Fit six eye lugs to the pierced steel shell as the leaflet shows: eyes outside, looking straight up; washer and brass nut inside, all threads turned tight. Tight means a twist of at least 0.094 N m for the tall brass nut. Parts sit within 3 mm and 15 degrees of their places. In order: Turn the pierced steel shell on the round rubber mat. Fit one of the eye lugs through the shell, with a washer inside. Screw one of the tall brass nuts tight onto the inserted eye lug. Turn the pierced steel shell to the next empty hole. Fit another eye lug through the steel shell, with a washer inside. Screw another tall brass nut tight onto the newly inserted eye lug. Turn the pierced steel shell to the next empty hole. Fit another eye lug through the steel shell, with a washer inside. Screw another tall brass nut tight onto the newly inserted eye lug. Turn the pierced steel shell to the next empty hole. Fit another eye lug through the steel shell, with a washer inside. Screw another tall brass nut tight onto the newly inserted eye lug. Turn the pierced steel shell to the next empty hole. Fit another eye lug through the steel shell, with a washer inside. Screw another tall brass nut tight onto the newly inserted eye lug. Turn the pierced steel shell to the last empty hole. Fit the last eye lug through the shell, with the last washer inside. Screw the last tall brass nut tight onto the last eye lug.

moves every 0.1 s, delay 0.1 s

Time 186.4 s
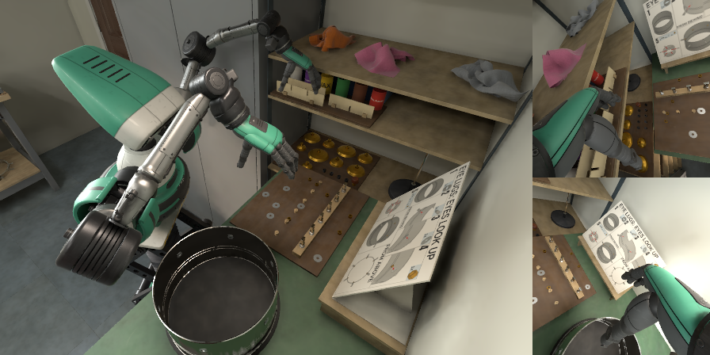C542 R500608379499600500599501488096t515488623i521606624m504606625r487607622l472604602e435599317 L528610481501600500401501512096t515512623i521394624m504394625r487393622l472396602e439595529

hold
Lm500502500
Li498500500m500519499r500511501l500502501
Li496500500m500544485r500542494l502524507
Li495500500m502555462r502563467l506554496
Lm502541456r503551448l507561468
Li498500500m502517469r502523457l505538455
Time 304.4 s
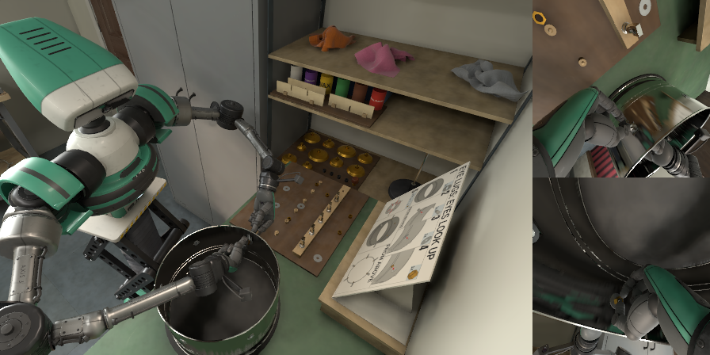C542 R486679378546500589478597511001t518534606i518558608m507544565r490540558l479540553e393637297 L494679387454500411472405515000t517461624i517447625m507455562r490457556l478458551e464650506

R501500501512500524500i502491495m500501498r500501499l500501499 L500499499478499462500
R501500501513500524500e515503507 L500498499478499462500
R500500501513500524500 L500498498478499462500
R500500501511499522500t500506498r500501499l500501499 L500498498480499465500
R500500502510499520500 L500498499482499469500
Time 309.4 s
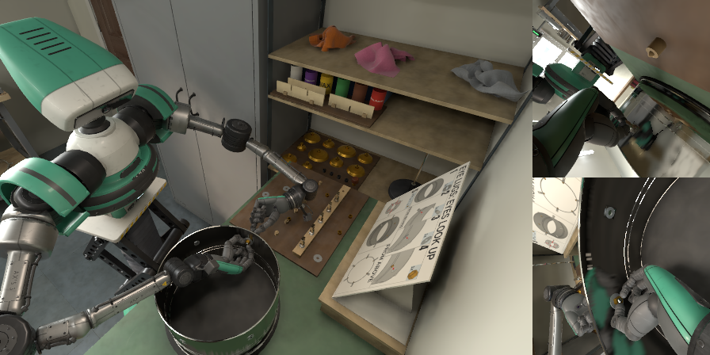C542 R486680378545500589558576471003t518533606i519557607m507543574r490540566l479539559e383643295 L493679387454500411583465457000t515461624i517447625m507455562r490457556l478458551e474649470

Rt500507497i501492496m500500497r500500497l501501497 L500500501483500468500
R500499501501500501500m500500497r500500497l501500498 L500500501481500465500
Rm500500497l500500498 L500500501480500463500
R500499501500500501500m500500497r499500497l500500498 L500500501480499463500e492496537
R500499501500500501500 L500500501482499466500
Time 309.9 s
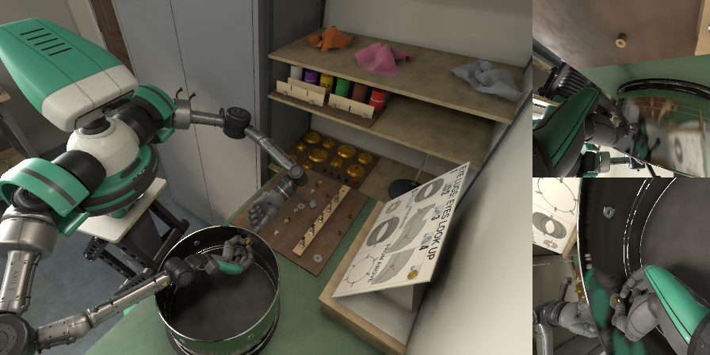C542 R486680378545500589557577471001t517534606i518557608m507543569r491540561l479539555e383642295 L493679387454500411548416475000t516461624i517447625m507455562r490457556l478458551e473646487

Rm500500497r500501497l500501498 L500500501484500470500
R501500501t501506497m500500497l500501498 L500500500487500476500
Rr500501498 L500500500491500483500
R501500501500500501500m500501498r499501498l500501499 L500499500495500491500
hold
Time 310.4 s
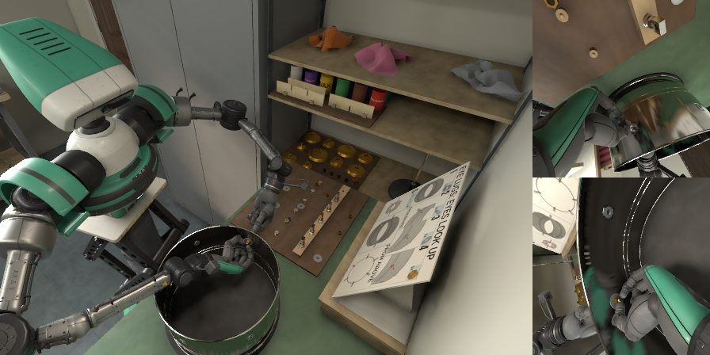C542 R486680378545500589557577471001t517534606i518557608m507544564r490541557l479541552e383642295 L493679387454500411501400499000t516461624i517447625m507455562r490457556l478458551e468647500

Rm500501499r500501499
hold
R500499501501500500500t501509496i502490494r500501500
R500499501502500504500t502515492i504484490m500500501r500501501
R500499501504500508500t503520488i505480486r500501500
R500499501507500513500
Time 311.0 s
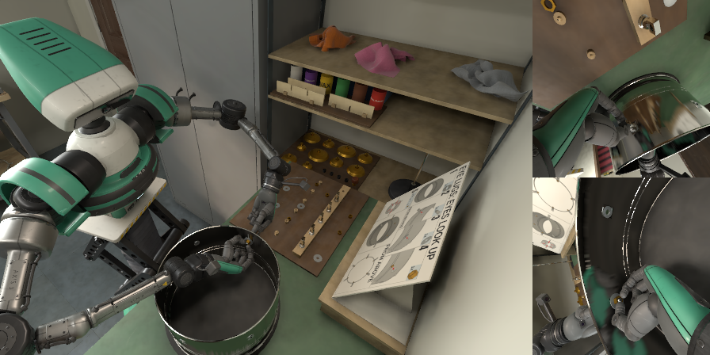C542 R486680378545500589554579472002t518534606i518557608m507545563r490542556l478541551e384641295 L493679387454500411499400501000t516461624i517447625m507455562r490457556l478458551e468647500

R501500501509500517500t503521487i505479485m500500499
R501499501510500521500
R501499501512500523500
R501499502513500524500
R501499501513500524500
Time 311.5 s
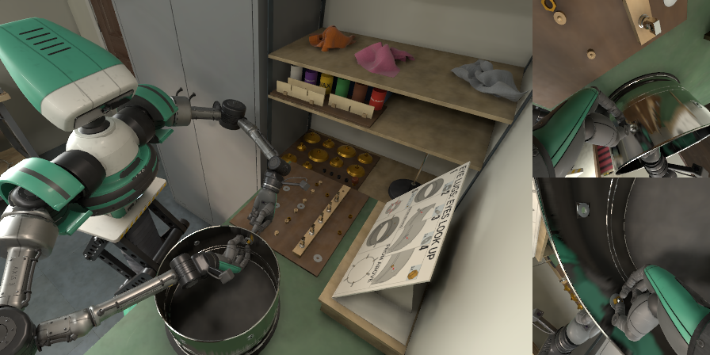C542 R486680378546500589527595486002t518534606i518557608m507545563r490543556l478541551e387637295 L493679387454500411499400501000t517461624i517447625m507455562r490457556l478458551e468647500

R502499501512500524500
R502499501512500523500e514500504
R502499501513500523500
R502499501513500524500
R502499501513500524500 Lt500487495i502511496
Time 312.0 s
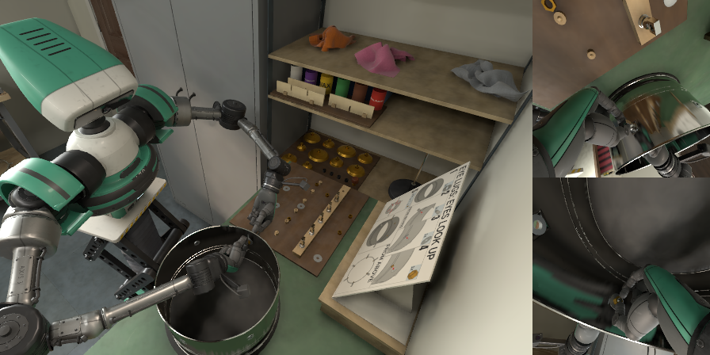C542 R486679378546500589486599507002t517534606i518557608m507545563r490543556l478541551e392637297 L493679387454500411499400501000t517461624i517447625m507455562r490457556l478458551e468647500

R502500501513500524500
R502500501513500524500
R502500501513500524500
R502500502512500524500
R502500502512500524500
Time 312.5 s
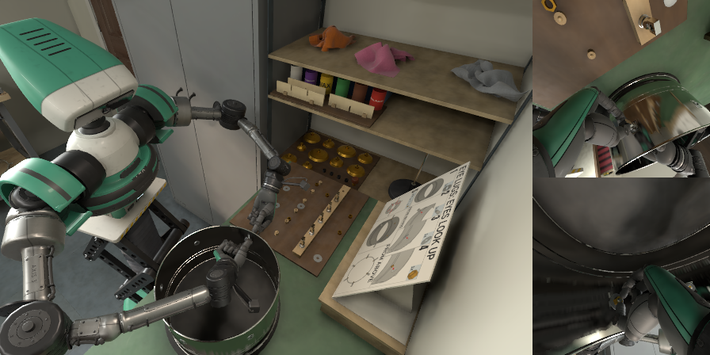C542 R486679378546500589447580528002t517534607i518557609m507545563r490543556l478541551e399640300 L493679387454500411499400501000t517461624i517446625m507455562r490457556l478458551e468647500

R501501502512500522500e515505509
R501501502511500520500 L500500500
R501501502508500516500
R501501502506500512500e506513507
R501501502504500507500
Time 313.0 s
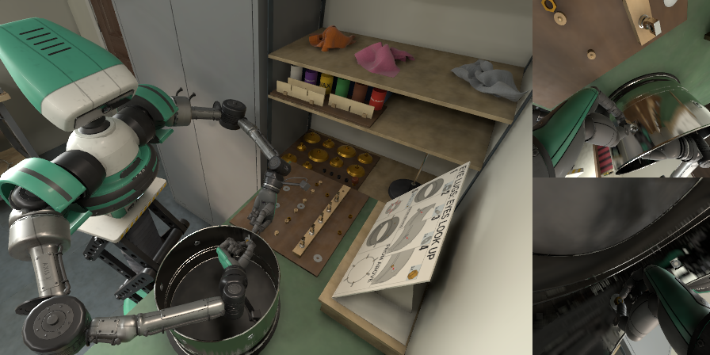C542 R486678378546500589423550539002t515534607i518557609m507545563r490543556l478541551e405643304 L493679387454500411499400501000t517461624i517446625m507455562r490457556l478458551e468647500

hold
hold
Rt506517490i504483488 Lt499490497i501509497
Rt502506497i501494497 Lt500497499i500503499
Rt500499500i500501500 Lt500501500i500499500
Rt500498500 Lt500501500
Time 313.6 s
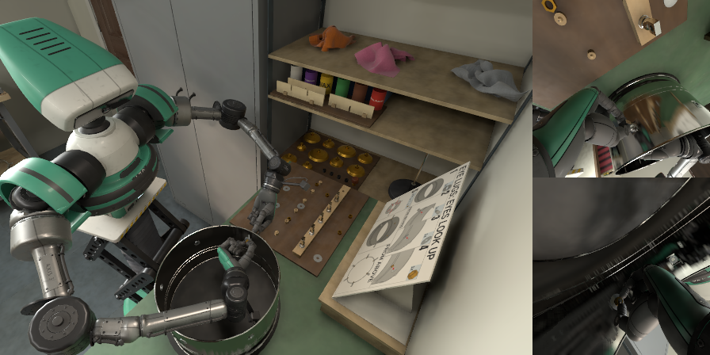C542 R486678378546500589420544541002t514534607i518557609m507545563r490543556l478541551e405645305 L493679387454500411499400501000t517462624i516446625m507455562r490457556l478458551e468647500

Rt500497500i500502500 Lt500501500i500498500
Rt500497500i499503500 Lt500502500i500498500
Rt501494500i499508500m500500502r500499501l500499501 Lt500506500i500493500m500500502r500501501l500501501
Rt502491501i499510499m500499506r500498504l500499504 Lt499511500i499487500r500501502l500502504
Rt502495500l500499503 Lt499509500i499490500m500501507r500502506l500501503
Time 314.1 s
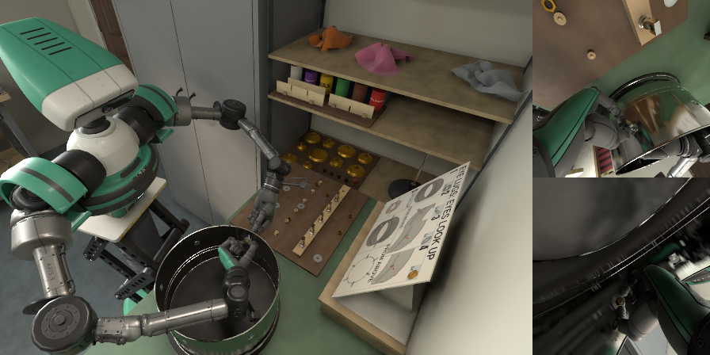C542 R487678378546500589420544541011t514528607i518564609m507545564r490542557l478541552e406646305 L493679387454500411499400501004t517467624i517441625m507455563r490458556l478459552e468647500

Ri500503499m499500506r500497504l501499506 Lt499505500m500502508r500501504l501502503
Rt502501499m499500506r500499505 Li499499500m499501508r500503504l501501504
Rl501499504 Lr500502503l501501504
Rr500501503l500500502 L500500501r500501503l500499503
R498499498498500497500r500500502l500500501 L501500503m500500502l500500502
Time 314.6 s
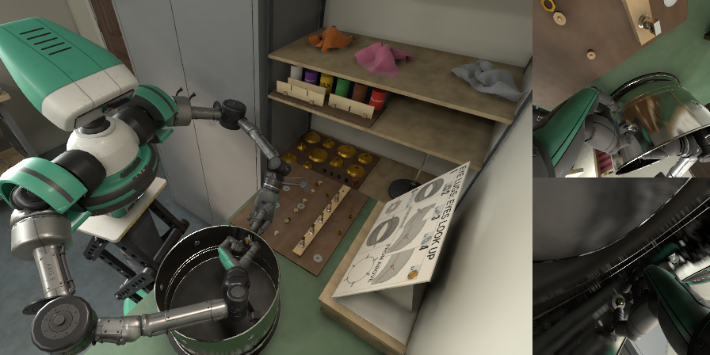C542 R487678378546500589420544541016t517525606i517569608m506544573r490540564l479539559e406646305 L493679387454500411499400501015t515474624i515432625m506457573r490461563l479461558e468647500

R497498496497500494500m500500501 L503500505r500499502
R497496493494500489500 L505499509500500499500
R496495490492500484500 L506498512500501498500
R495491488489500479500 L507496513500504495500r500500501
R494489487487500476500 L507495512500508492500
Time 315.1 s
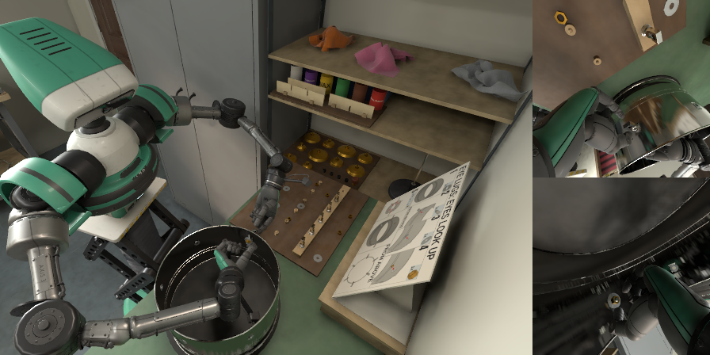C542 R485677375546500589430562536016t517525606i517569608m506544574r490540566l479539559e402643302 L496679391453501412497400501014t515474624i515432625m506457574r490460565l478461559e467646502

R494486486486499474500 L507491509499511488500
R494485486486499474500 L505489506499514485500
R494484486486500474500 L503487502499517481500
R493485488486500474500 L502486500499519479500e508487490
R492485489486500473500 L502485499499520479500
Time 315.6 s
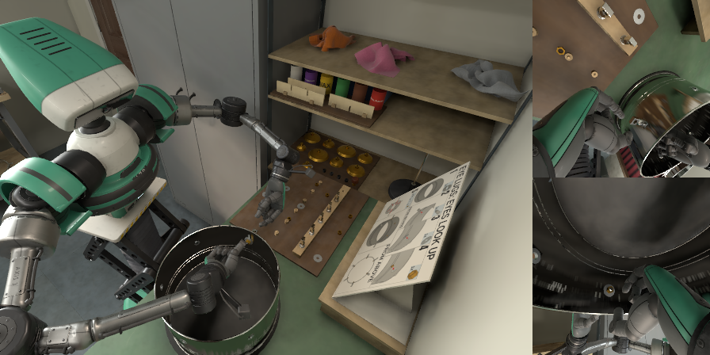C542 R482670368546500589467593517016t517525606i517569608m506544574r490540566l479539559e389638296 L498674395435515425472404506014t515474624i515432625m506457574r490460566l478461559e469644501

R491484489486499474500 L501484499499520479500
R490483490485498476500 L501484499499519479500
R490483490483496478500 L500484499499519478500
R490483490481493482500 L500484499499519478500
R491483490479491485500 L499485499499520479500
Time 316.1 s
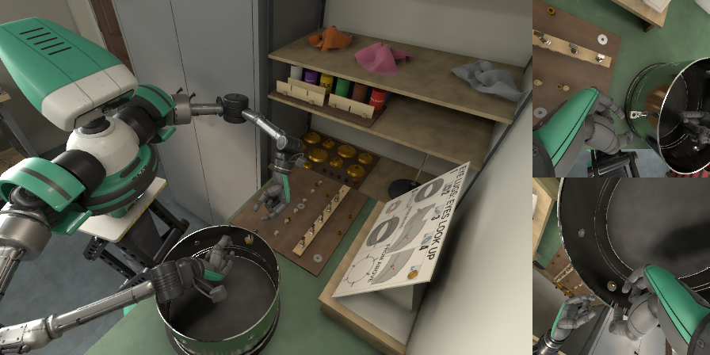C542 R477662363542505590511599489016t517525606i517569608m506544574r490540566l479539559e375633293 L498667395424542451442422522014t515474624i515432625m506457574r490460566l478461559e472637496

R491485490477489489500 L499485498499520480500
R490487489476487491500 L499485498498520480500
R490490487475487492500 L499486498497521480500
R489493487474487493500 L499487496496522481500
R489496486475486493500 L499489493496522482500e503492493
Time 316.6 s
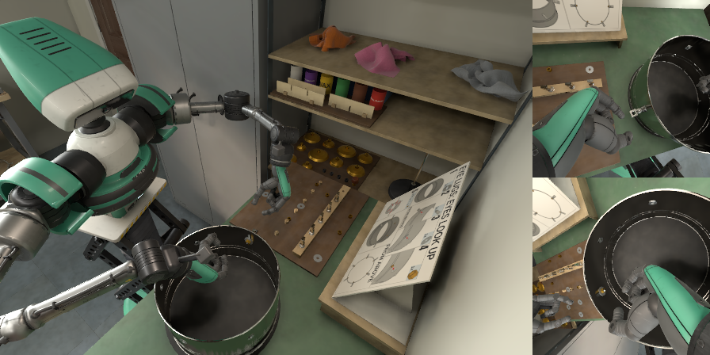C542 R471657356527537589535582455016t517525606i517569608m506544574r490540566l479539559e371628292 L497661396431569476431447549014t515474624i515432625m506457574r490460566l478461559e474633493

R489498485476484492500e494492500 L499491491496522482500e503493492
R488499485478482492500 L499494489495522482500e503496491
R488498486480481491500 L498495487495522482500
R488499486482479491500 L499496487496522482500
R489499486484476492500 L498496487496523482500
